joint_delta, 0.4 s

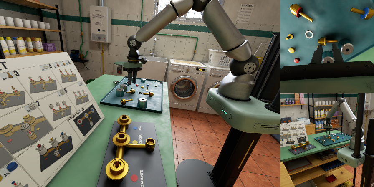R joints 11 40 0 92 1 48 32, 593 -110 956, 0 0 -100, 70 72 0, 25. Torso joints 573. Base. Camera 578 654 1210, -5 -92 -39, -100 2 8

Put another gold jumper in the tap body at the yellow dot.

R540525492482503491466500 B500500500
